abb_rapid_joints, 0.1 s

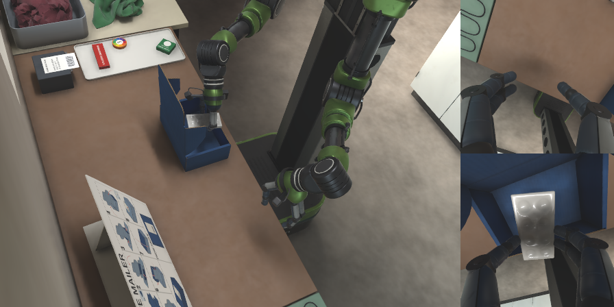R joints -34 1 97 26 -70 132, 424 54 123, 2 -4 -100, -21 -98 4, 51, tips 0 -35 145, 12 33 147, -12 33 146. L joints 48 0 106 43 -112 73, 397 451 176, 17 6 -98, 35 -94 0, 66, tips 0 42 146, 12 -41 147, -12 -41 147. Torso joints 772. Base. Camera 885 843 1223, -35 -47 -81, -90 42 14
T_ROB_R: MoveAbsJ [-33.5,0.7,97.3,26.1,-69.9,132.3], vmax, fine, tool0;
T_ROB_R: g_MoveTo 50.9;
T_ROB_R: Set_thumb [0.0,-34.8,144.9];
T_ROB_R: Set_index [11.5,33.4,146.5];
T_ROB_R: Set_middle [-11.5,33.1,146.5];
T_ROB_L: MoveAbsJ [48.0,0.2,105.8,43.1,-112.3,73.2], vmax, fine, tool0;
T_ROB_L: g_MoveTo 65.6;
T_ROB_L: Set_thumb [0.0,41.8,145.5];
T_ROB_L: Set_index [11.5,-40.9,146.6];
T_ROB_L: Set_middle [-11.5,-40.9,146.8];
Set_torso [771.5];
Set_base [0.0,0.0,0.0];

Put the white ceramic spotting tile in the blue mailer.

T_ROB_R: MoveAbsJ [-34.2,3.1,94.7,26.9,-69.1,131.9], vmax, fine, tool0;
T_ROB_R: g_MoveTo 36.0;
T_ROB_R: Set_thumb [0.0,-21.4,142.6];
T_ROB_R: Set_index [11.5,22.2,144.4];
T_ROB_R: Set_middle [-11.5,23.1,144.9];
T_ROB_L: MoveAbsJ [48.1,0.0,106.0,43.2,-112.3,73.2], vmax, fine, tool0;
T_ROB_L: Set_thumb [0.0,41.9,145.5];
T_ROB_L: Set_index [11.5,-41.2,146.6];
T_ROB_L: Set_middle [-11.5,-41.3,146.8];
Set_base [-0.1,0.1,0.0];
